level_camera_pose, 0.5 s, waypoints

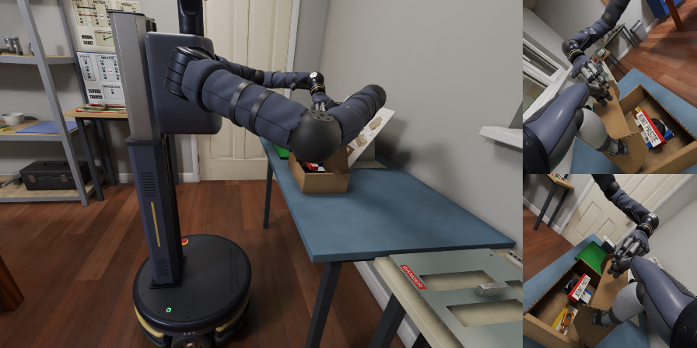R 258 233 820, 0 94 35, -22 -34 91, 80, tips 17 -3 124, 24 93 125, 7 93 125, -10 41 66, -21 39 60. L 243 232 961, 8 94 -33, 0 33 94, 82, tips 15 7 123, 24 -92 126, 6 -87 125, -10 -41 64, -21 -39 58. Base. Camera 1182, 3 44 90, 100 -6 0
R564558455500594535478466591080t500500500i500500500m500500500r500500500l500500500 L561558490508594467500533594082t500500500i500500500m500500500r500500500l500500500 B500500500

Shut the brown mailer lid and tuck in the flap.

R557562453484579559477439576065t495513500 L553562491498580440505560579067t500485501i500499499m500494500r500501501l500500502
